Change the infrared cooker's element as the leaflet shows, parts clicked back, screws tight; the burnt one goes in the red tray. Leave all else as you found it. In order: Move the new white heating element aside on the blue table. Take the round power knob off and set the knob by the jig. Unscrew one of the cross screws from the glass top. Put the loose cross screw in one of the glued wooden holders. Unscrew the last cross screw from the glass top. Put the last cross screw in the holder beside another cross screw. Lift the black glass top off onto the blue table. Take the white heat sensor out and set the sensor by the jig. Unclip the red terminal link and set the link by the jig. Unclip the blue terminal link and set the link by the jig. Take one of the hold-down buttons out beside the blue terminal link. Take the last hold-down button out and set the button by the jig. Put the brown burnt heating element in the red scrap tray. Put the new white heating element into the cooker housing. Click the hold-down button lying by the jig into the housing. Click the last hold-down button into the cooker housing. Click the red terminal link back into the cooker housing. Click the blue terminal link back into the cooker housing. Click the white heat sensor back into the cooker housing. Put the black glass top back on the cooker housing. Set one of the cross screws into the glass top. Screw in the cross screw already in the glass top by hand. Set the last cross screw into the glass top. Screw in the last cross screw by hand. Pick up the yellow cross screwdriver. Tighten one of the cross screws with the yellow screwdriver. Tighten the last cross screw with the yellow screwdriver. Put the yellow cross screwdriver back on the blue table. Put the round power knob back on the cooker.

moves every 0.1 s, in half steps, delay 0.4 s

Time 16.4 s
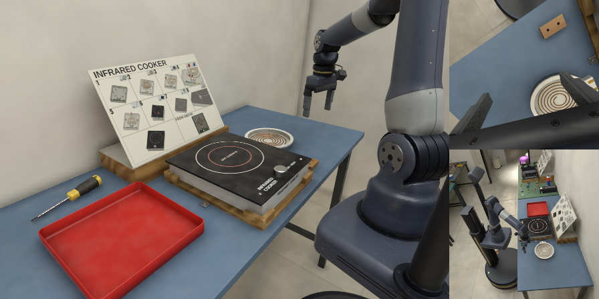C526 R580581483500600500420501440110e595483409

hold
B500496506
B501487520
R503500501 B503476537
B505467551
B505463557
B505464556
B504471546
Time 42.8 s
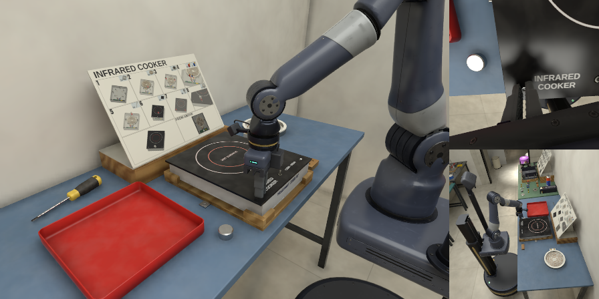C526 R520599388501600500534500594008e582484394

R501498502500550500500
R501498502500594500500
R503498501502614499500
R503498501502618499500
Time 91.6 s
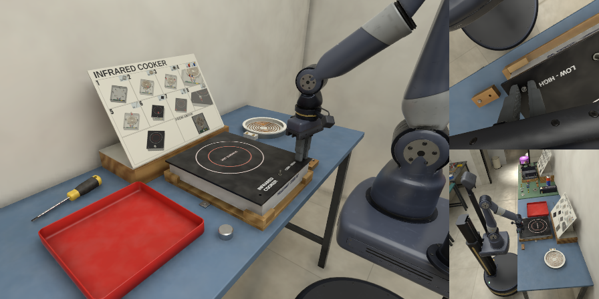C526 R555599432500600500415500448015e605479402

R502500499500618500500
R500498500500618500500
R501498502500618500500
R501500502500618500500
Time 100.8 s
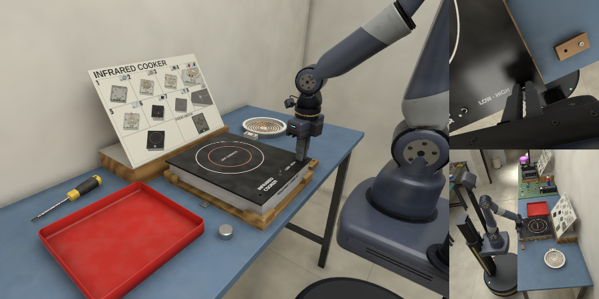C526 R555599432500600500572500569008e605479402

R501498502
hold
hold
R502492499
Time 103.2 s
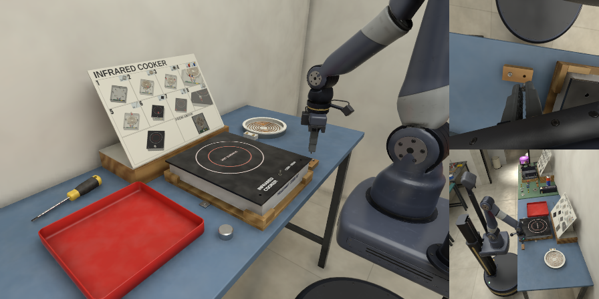C526 R569603451500600500467500405008e604479408

hold
R500500500
R500504500
R501508497
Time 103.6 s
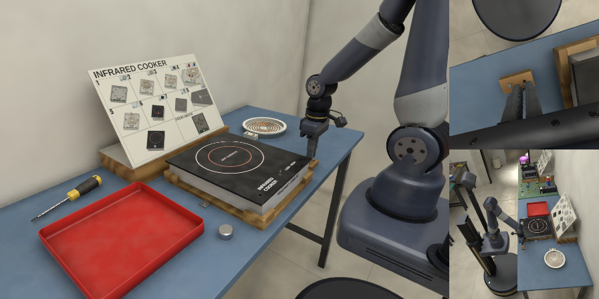C526 R569608451500600500436500423008e600481413

R501510497
R502508499
R502508499
R502510499
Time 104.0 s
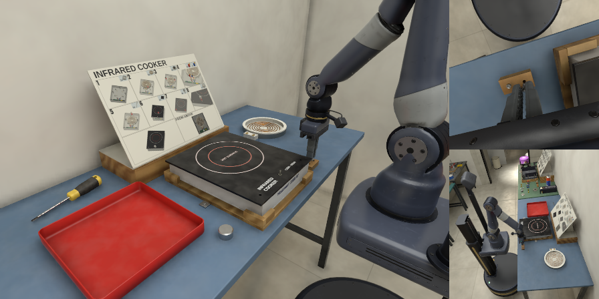C526 R569608451500600500437500423008e600481413

R500510500
R500510500
R500500500
hold
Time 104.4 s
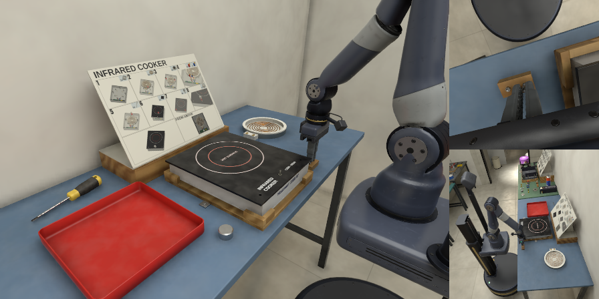C526 R569610451500600500437500423008e599481415

hold
hold
hold
hold
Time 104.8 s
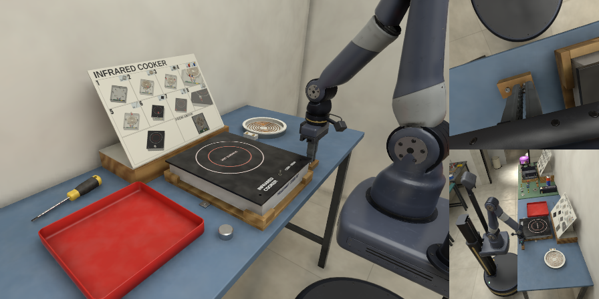C526 R569611451500600500437500423008e598481415

hold
R502502499
hold
R502504499
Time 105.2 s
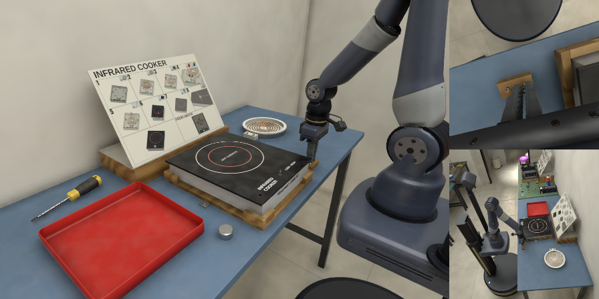C526 R569611451500600500437500423008e598481415

hold
hold
R500502500
hold
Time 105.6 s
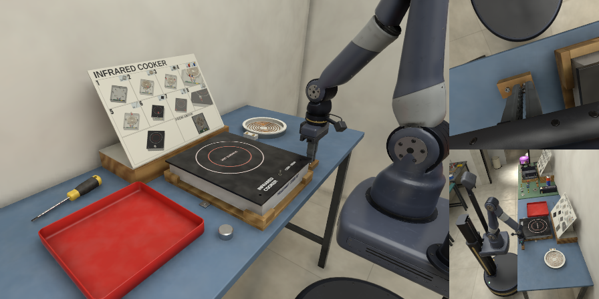C526 R569611451500600500437500423008e598481415

R503504501
R504504500
R503504497
R501502497
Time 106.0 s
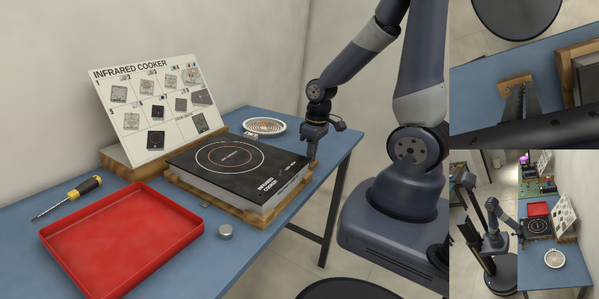C526 R569611451500600500437500423008e598481415

hold
R499504498
R497504499
R496504501
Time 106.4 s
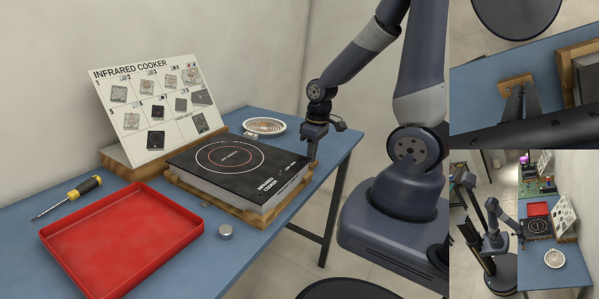C526 R569611451500600500437500423008e599481415

hold
R499502503
R500502504
R500502506
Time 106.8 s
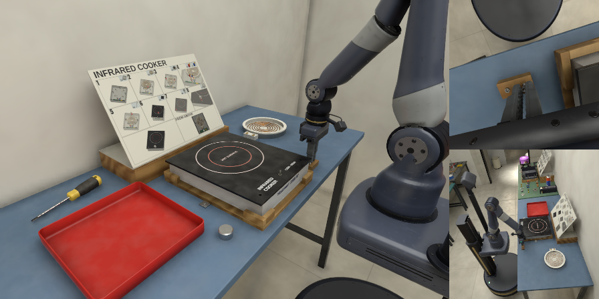C526 R569611451500600500437500423008e598481415

R501502502
R501502497
R501502497
R502502499
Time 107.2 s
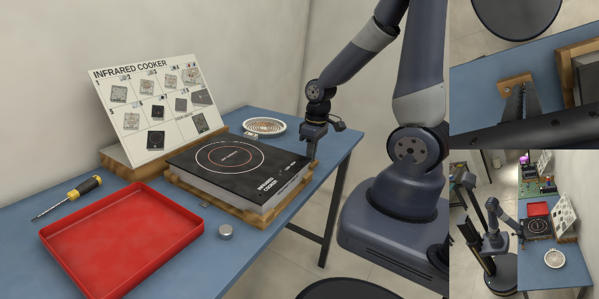C526 R569611451500600500437500423008e598482416

R502504499
R502504499
R500504500
R500504500
